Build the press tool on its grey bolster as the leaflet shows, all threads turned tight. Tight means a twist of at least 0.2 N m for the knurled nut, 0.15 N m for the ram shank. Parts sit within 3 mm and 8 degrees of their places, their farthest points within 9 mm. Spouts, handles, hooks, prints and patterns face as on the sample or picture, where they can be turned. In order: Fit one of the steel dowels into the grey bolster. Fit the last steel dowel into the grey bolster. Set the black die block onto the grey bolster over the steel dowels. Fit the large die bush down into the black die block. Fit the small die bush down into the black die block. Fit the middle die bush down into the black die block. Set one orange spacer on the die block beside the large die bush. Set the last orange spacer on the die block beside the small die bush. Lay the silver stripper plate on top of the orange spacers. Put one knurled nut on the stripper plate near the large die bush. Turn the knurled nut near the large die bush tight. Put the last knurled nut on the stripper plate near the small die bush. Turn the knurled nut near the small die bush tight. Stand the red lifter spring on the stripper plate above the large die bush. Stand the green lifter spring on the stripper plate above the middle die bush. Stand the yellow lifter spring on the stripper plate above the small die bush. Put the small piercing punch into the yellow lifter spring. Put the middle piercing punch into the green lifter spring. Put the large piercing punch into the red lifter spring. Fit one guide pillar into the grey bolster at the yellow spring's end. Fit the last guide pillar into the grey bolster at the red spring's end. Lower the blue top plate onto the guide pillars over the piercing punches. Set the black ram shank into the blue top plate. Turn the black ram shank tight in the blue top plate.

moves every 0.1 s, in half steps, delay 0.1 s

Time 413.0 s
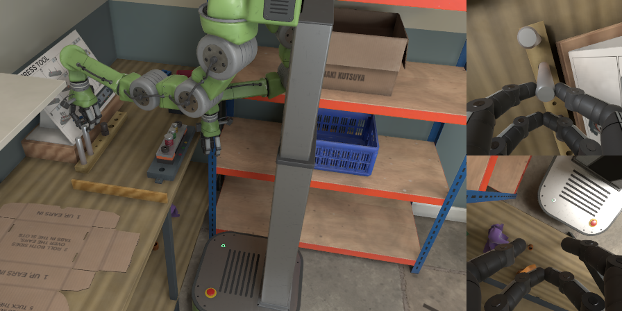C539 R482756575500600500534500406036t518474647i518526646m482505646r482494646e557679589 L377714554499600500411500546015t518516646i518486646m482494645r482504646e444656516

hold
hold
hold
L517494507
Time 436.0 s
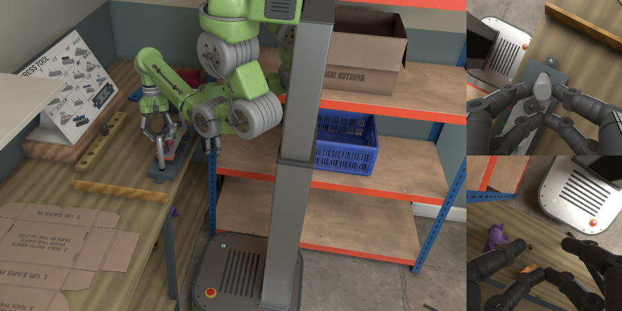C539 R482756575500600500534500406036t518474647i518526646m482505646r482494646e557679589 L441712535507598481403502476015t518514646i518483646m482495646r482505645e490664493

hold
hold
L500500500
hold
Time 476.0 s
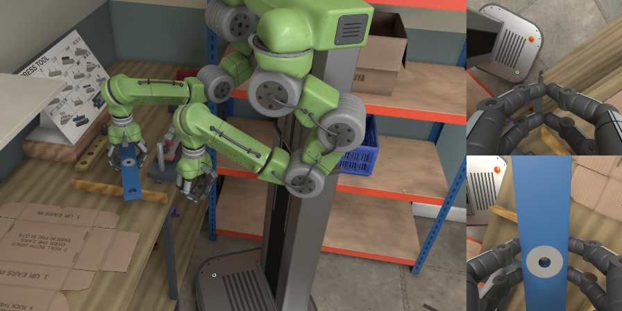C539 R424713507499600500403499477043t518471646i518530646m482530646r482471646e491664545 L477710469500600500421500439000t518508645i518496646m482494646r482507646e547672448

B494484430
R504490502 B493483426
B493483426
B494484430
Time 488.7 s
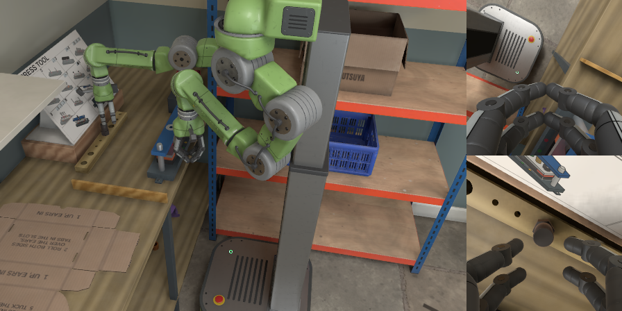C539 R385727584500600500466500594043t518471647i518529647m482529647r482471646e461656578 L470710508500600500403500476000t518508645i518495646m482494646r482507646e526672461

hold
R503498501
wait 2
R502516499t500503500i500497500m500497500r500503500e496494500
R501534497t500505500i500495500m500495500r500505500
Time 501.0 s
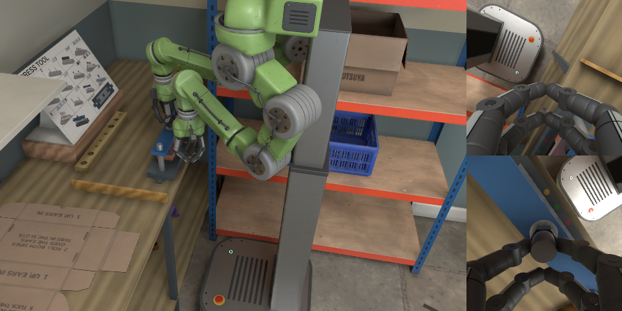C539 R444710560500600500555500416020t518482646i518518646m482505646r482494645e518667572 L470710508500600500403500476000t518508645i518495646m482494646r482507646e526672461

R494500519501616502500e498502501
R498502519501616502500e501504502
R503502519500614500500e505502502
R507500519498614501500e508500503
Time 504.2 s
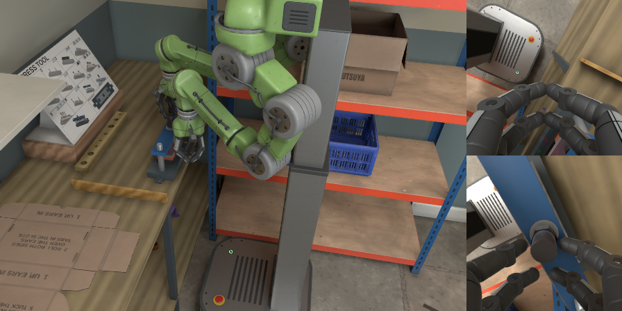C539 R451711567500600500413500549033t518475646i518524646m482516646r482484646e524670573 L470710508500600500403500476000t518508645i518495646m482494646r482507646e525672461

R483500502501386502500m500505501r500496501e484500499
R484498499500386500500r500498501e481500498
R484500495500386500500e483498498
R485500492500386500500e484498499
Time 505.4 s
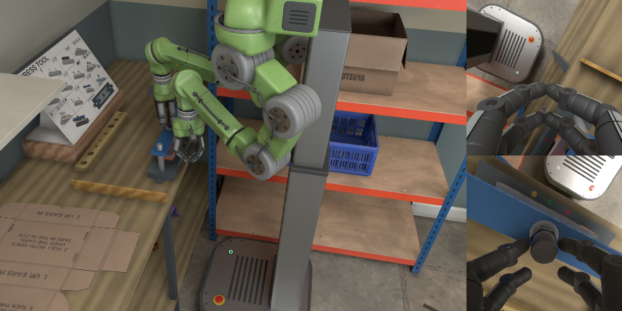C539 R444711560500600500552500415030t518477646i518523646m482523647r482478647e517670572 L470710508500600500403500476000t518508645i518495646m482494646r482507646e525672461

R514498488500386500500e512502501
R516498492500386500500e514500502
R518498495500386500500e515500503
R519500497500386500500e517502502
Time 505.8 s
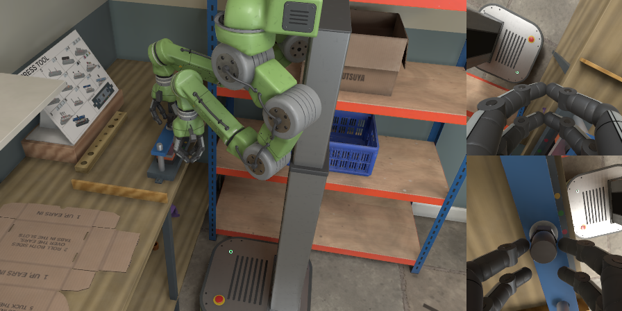C539 R447711559500600500596500472030t518477646i518523646m482523647r482478647e519670572 L470710508500600500403500476000t518508645i518495646m482494646r482507646e525672461

R519500502500386500500e517502502
R518500504500386500500e518502504
R516500510500386500500e515506503
R514500511500394500500e510514502 Li500503498m500503498e500500500
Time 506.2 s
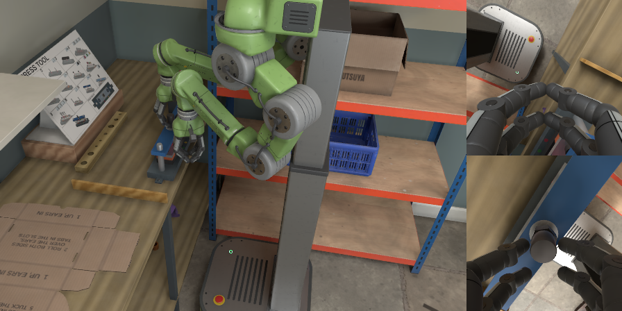C539 R451711559500600500579500562030t518477646i518523646m482523647r482478647e523671573 L470710508500600500403500476000t518508645i518495646m482494646r482507646e525672461

R508500507500434500500
R502498504500476500500
Lm500503499
hold
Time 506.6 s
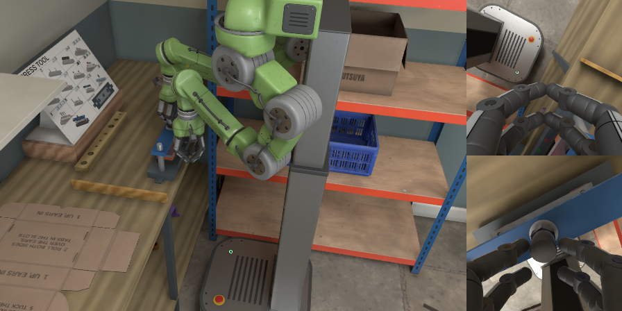C539 R452711560500600500557500582030t518477646i518523646m482523647r482478647e524672573 L470710508500600500403500476000t518508645i518495646m482494646r482507646e525672461

Rt500502500i500498500m500497500r500503500
R502500499500506500500t500504500i500496500m500494500r500505500
R501500497500514500500t500504500i500496500r500505500
R499500498500524500500t500504500i500496500m500495500r500505500
R496500497500536500500t500499500i500496500 Lm500504499
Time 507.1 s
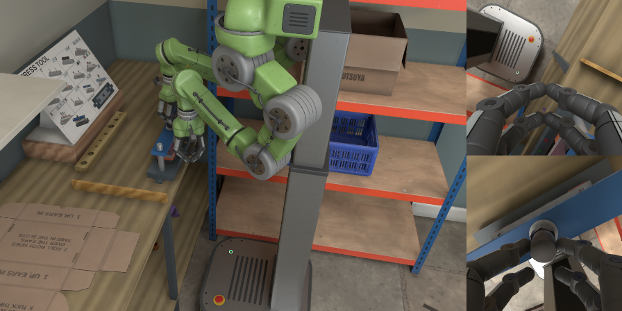C539 R452711560500600500561500579024t518480646i518520646m482518647r482481647e524672573 L470710508500600500403500476000t518508645i518495646m482494646r482507646e525672461

R493500495500566500500t500503499i500497499m500496498r500504498
R489500492500596500500t500507497i500491496m500490496r500509496
R485500492500612500500t500512496i500485494m500485494r500514494
R482500496500614500500t500512496i500485494m500487495r500512495 Li500504499
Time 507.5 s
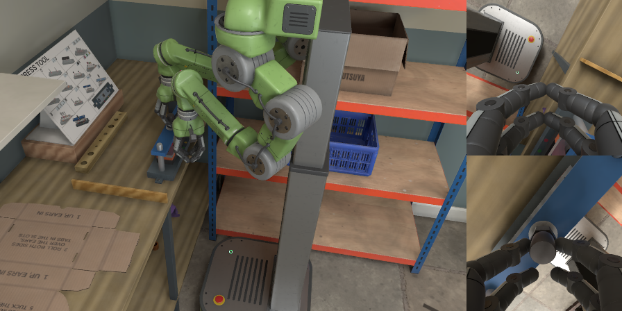C539 R450711559500600500594500533021t518481646i518518646m482511644r482489644e522668573 L470710508500600500403500476000t518508645i518495646m482494646r482507646e525672461

R482498500501614502500t500512496i500485495r500508497
R484498504501616502500i500484494
R486498507500616500500
R488498511498614501500
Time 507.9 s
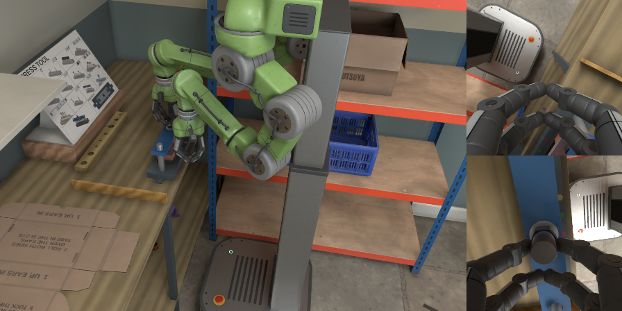C539 R446711559500600500587500451020t518482646i518518646m482506643r482493643e520663572 L470710508500600500403500476000t518508645i518495646m482494646r482507646e525672461

R489498514501614502500
R493498517500614500500
R496498518500614500500
R500498518500614500500
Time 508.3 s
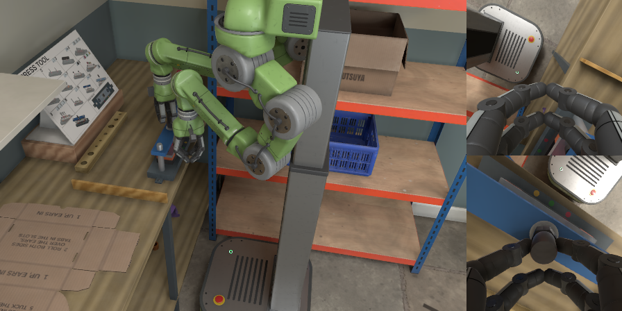C539 R444711562500600500521500402020t518482646i518518646m482506643r482494643e519663572 L470710508500600500403500476000t518508645i518495646m482494646r482507646e525672461

R505498518500616500500
R507498519500616500500
R511498517500614500500
R514498513500614500500
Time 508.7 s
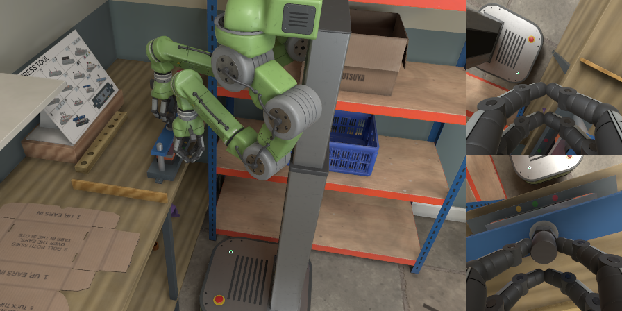C539 R445711566500600500440500420020t518482646i518518646m482506643r482494643e520663573 L470710508500600500403500476000t518508645i518495646m482494646r482507646e525672461

R517498511500616500500
R520498508500614500500
R520498503500614500500
R520498499500616500500
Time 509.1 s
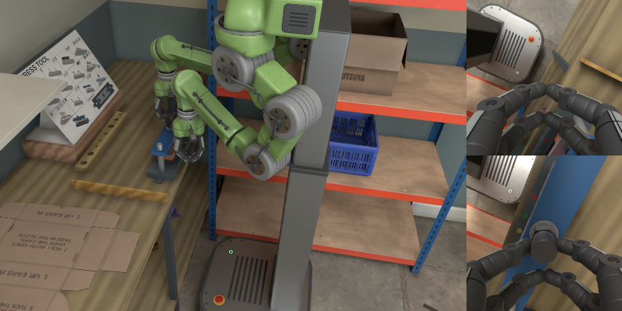C539 R448711567500600500400500491020t518482646i518518646m482506643r482494643e524664573 L470710508500600500403500476000t518508645i518495646m482494646r482507646e525672461

R518498495500616500500
R519498493500614500500
R515498490498614501500
R513498486498616501500
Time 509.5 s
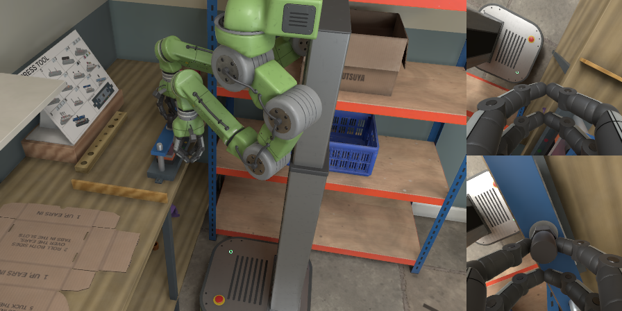C539 R452711566500600501428499569020t518482646i518518646m482506643r482494643e527664573 L470710508500600500403500476000t518508645i518495646m482494646r482507646e525672461

R510498484498614501500
R505498484500608500500
R503498489500568500500
R503498496500526500500
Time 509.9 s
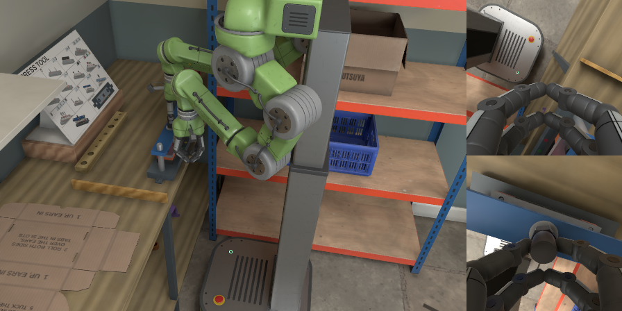C539 R453711563500600501498499600020t518482646i518518646m482506643r482494643e528664574 L470710508500600500403500476000t518508645i518495646m482494646r482507646e525672461

hold
hold
R503498501498492501500t500509497i500488496m500495498r500505498e500508500
R504498503498486501500t500503499i500496499m500498499r500502499
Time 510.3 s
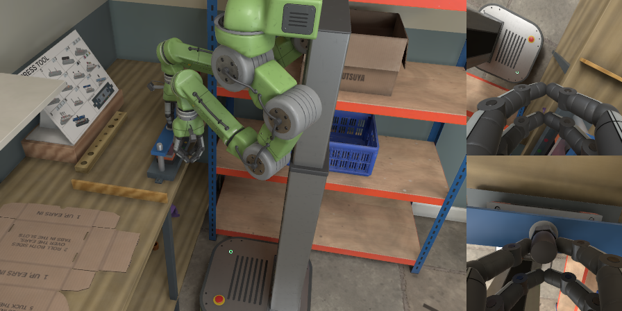C539 R453711563500600500502500600020t518482646i518518646m482506643r482494643e528664574 L470710508500600500403500476000t518508645i518495646m482494646r482507646e525672461

R502498504500478500500t500499500i500501500m500501500r500499500
R501498506500466500500t500499500i500501500m500501500
R498500510500434500500t500498500i500502500m500502500r500498500
R496500513500404500500t500498500i500502500m500502500r500497500
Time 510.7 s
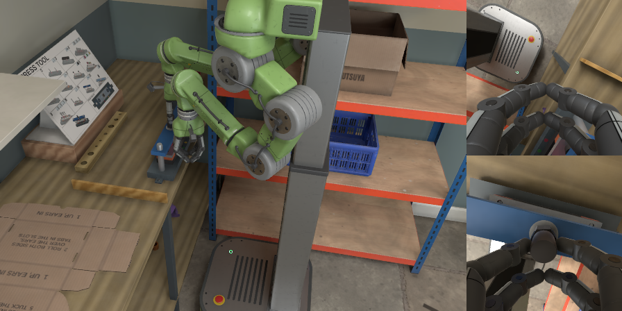C539 R453711564500600500486500599024t518480647i518520646m482507643r482492643e527665574 L470710508500600500403500476000t518508645i518495646m482494646r482507646e525672461

R492500515500390500500t500497500i500503500m500503500r500496500
R489500514500388500500t500499500m500503500r500497500
R485498510501388502500i500501500m500509502r500493502
R483498507501388502500m500510503r500491503
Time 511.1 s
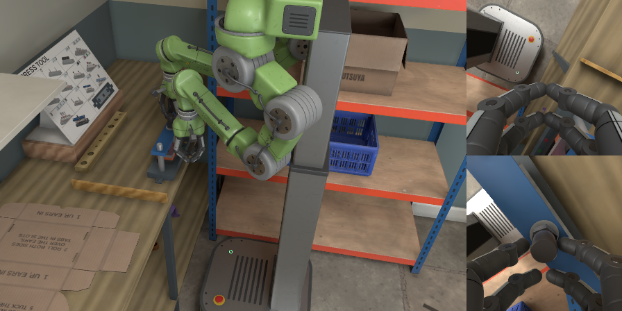C539 R451711567500600500422500562029t518477647i518523647m482510643r482489643e525669573 L470710508500600500403500476000t518508645i518495646m482494646r482507646e525672461

R484498504502386499500m500510503r500491503e479506499
R484500499502386499500r500494502e481496498
R484500495500388500500m500504501r500496501e483498498
R486500494500388500500e484500499
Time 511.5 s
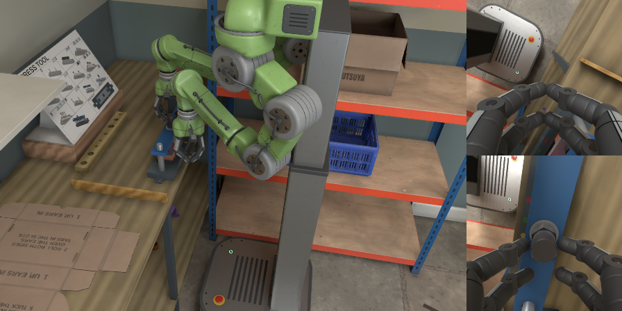C539 R447711567500600500404500474029t518478647i518523647m482521646r482479646e520671573 L470710508500600500403500476000t518508645i518495646m482494646r482507646e525672461

R486498491500388500500e486498498 Lm500503498
R489498488500386500500e487498498
R492500484500386500500e490500498
R495500482500386500500e494502497
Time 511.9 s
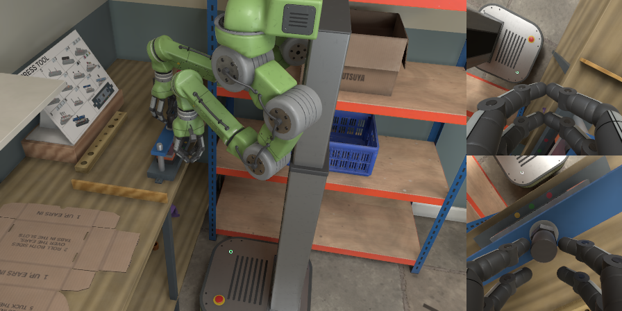C539 R444711565500600500454500411029t518478647i518523647m482522647r482478646e517671572 L470710508500600500403500476000t518508645i518495646m482494646r482507646e525672461

R500498482500388500500e497498499
R504498482500388500500e502498499
R507500483500388500500e506500499
R510500484500386500500e507502501
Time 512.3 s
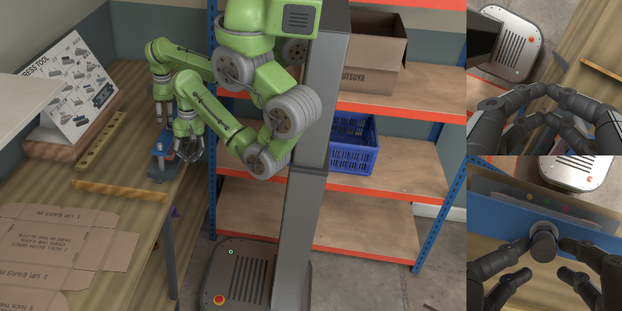C539 R444711561500600500535500406029t518478647i518523647m482522647r482478646e517670572 L470710508500600500403500476000t518508645i518495646m482494646r482507646e525672461

R513500486498388501500e510500502
R515498490498388501500e512500501
R517498493500388500500e514500502
R519500497500386500500e514502502
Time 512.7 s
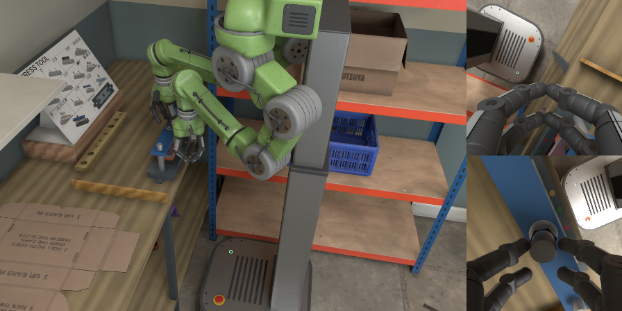C539 R446711559500600500589500454029t518478647i518523647m482522647r482478646e519670572 L470710508500600500403500476000t518508645i518495646m482494646r482507646e525672461

R518500500500388500500e517502502
R520500503500388500500e517504502
R517498507500386500500
R516500510500394500500
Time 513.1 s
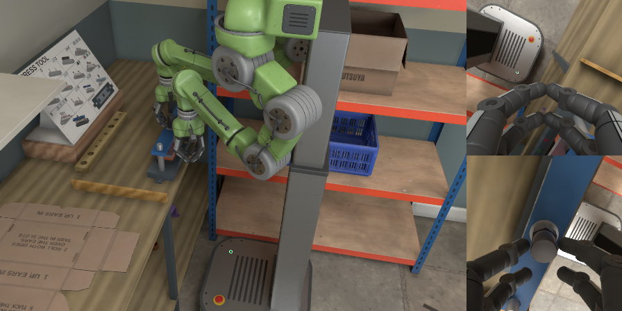C539 R450711559500600500594500534029t518478647i518523647m482522647r482478646e522671573 L470710508500600500403500476000t518508645i518495646m482494646r482507646e525672461

R508500507501434502500
R504500503500476500500
R500500500500496500500
hold
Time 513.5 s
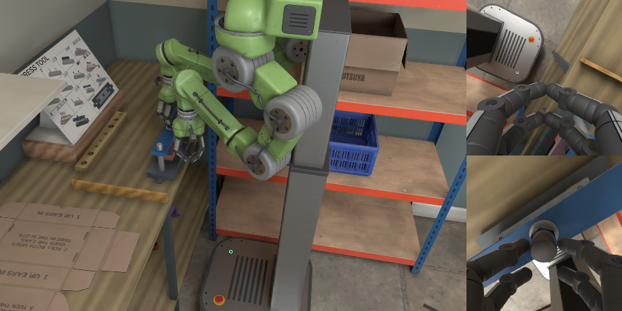C539 R452711560500600500565500576029t518478647i518523647m482522647r482478646e524674573 L470710508500600500403500476000t518508645i518495646m482494646r482507646e525672461

Lm500504499
Rt500503500i500497500m500497500r500502500 Li500503498
R502498499500508500500t500508500i500492500m500495500r500508500
R502498499500514500500t500505500i500490500m500495500r500510500
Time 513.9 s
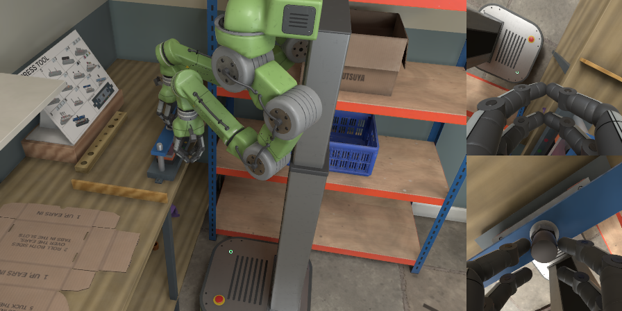C539 R452711560500600500566500575026t518479647i518522647m482521647r482479646e524674573 L470710508500600500403500476000t518508645i518495646m482494646r482507646e525672461

R499500498500522500500t500500499i500498500m500495500r500505500
R496500497500534500500t500500499i500501499m500495500r500504500
R493500495500566500500t500502499i500497499m500498500r500501500
R487500493500596500500t500510497i500485495m500490496r500511496
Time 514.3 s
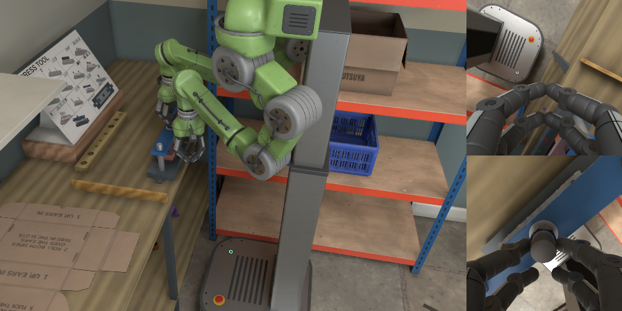C539 R451711559500600500586500552024t518480647i518520647m482515647r482486647e523672573 L470710508500600500403500476000t518508645i518495646m482494646r482507646e525672461

R484500495500610500500t500518494i500475490m500481491r500521490
R483500498500612500500t500523490i500469485m500475486r500526485e486486498
R483500502498612501500i500469485m500481489r500519489e486494498
R485498506498612501500i500469485e487496498
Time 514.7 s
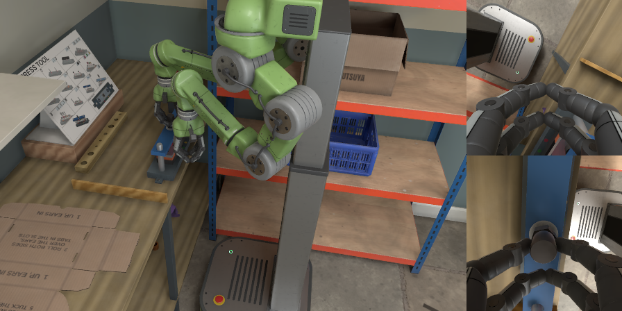C539 R447711559500600500596500473019t518482646i518518647m482506643r482496642e520668572 L470710508500600500403500476000t518508645i518495646m482494646r482507646e525672461

R487498509500614500500e487500498
R489500513500614500500e488502499
R491498514500612500500e491500500
R495498516500612500500e496500500 Li500504499
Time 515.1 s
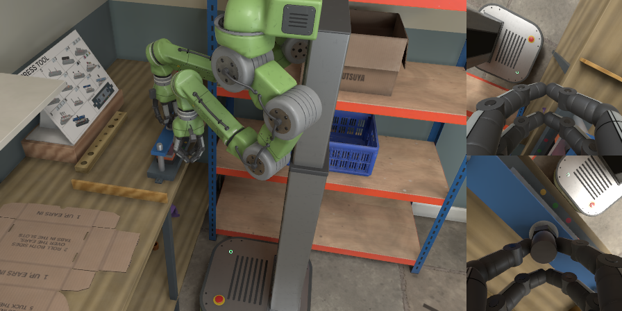C539 R444711561500600500545500411019t518482646i518517647m482506643r482496642e518668572 L470710508500600500403500476000t518508645i518495646m482494646r482507646e525672461

R498500519500614500500e498502501
R500498518500614500500e501500502
R505498518500612500500e505498502
R509498518500612500500e508500503
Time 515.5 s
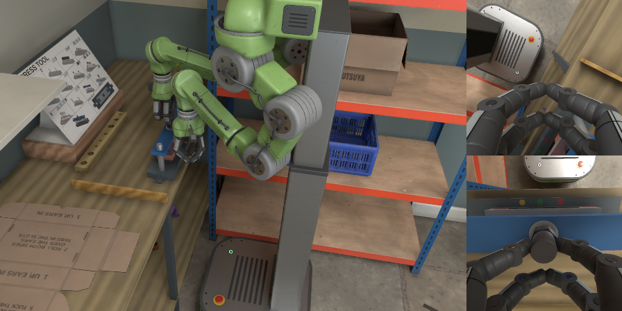C539 R444712565500600500464500407019t518482646i518517647m482506643r482496642e518668572 L470710508500600500403500476000t518508645i518495646m482494646r482507646e525672461

R512498514500612500500e510502502
R515500512500614500500e513500502
R518498509500612500500e514498502
R519498506500612500500e514500502
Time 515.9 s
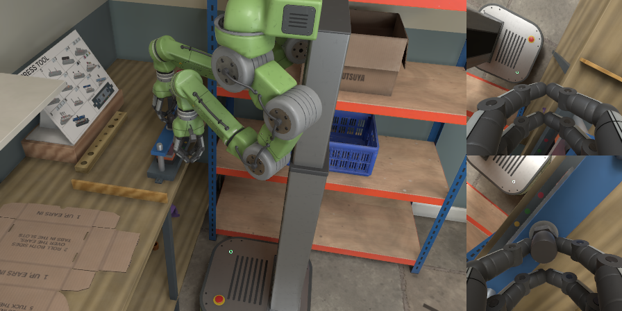C539 R447712567500600500407500464019t518482646i518518647m482506643r482496642e521668573 L470710508500600500403500476000t518508645i518495646m482494646r482507646e525672461

R519500502500612500500e514502502
R520500499500614500500e514500502
R520498494500614500500e514500502
R518498491500614500500e512502501
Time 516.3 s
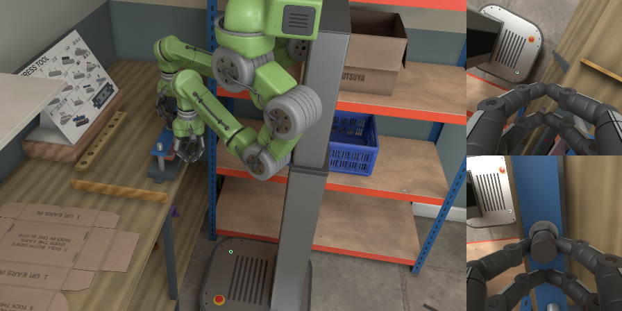C539 R450712567499600500407499536019t518482646i518518647m482506643r482496642e524669573 L470710508500600500403500476000t518508645i518495646m482494646r482507646e525672461

R514500488498612501500e510500502
R513500486498612501500e507500501
R510498484499614498500e504496500
R505498484499606498500e500496500
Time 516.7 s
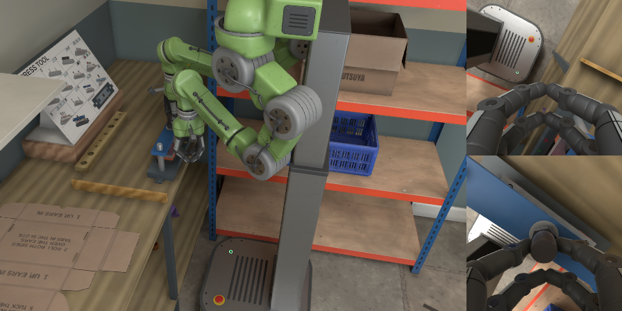C539 R453712564500600500473500596019t518482646i518518647m482506643r482496642e526669573 L470710508500600500403500476000t518508645i518495646m482494646r482507646e525672461

R503498489500566500500
R503498496500524500500
R502498499498504501500
Lm500503498
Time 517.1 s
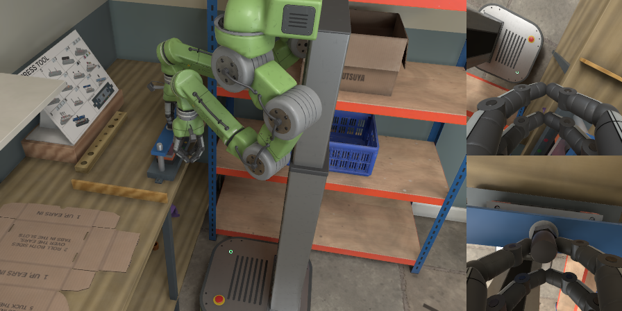C539 R453712563500600500503500600019t518482646i518518647m482506643r482496642e526668573 L470710508500600500403500476000t518508645i518495646m482494646r482507646e525672461

hold
hold
Lm500503499
R503498501500496500500t500511496i500483494m500491496r500509496
R503498501500490500500t500499500i500499500m500499500r500501500
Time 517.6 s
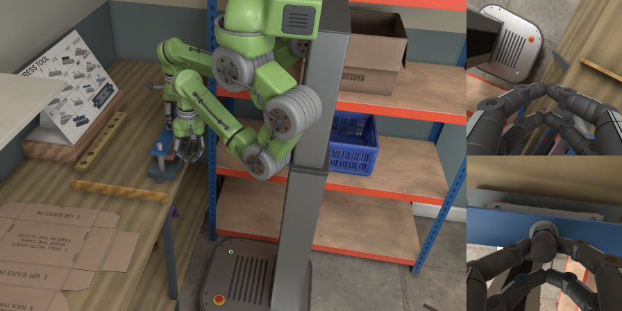C539 R453712563500600500502500600020t518482646i518518647m482507643r482496643e527668573 L470710508500600500403500476000t518508645i518495646m482494646r482507646e525672461

R502498504500482500500i500501500m500501500r500499500
R502500504500474500500t500499500i500501500m500501500r500499500
R499500507501452502500t500499499i500502499m500502499r500498499
R498500513500418500500t500498500i500502500m500502500r500498500
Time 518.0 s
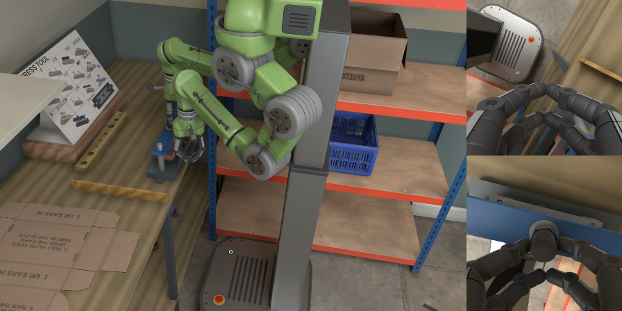C539 R453712564500600500480500598025t518480647i518520647m482509643r482494643e527670573 L470710508500600500403500476000t518508645i518495646m482494646r482507646e525672461

R494500514500394500500t500495500i500504500m500509502r500489502
R489500514500386500500t500497500i500503500m500511503r500487503e488506499
R487500514500384500500t500499500i500501500m500510503r500488503e486498498
R485498510500384500500t500501500m500506502r500492502e486498498
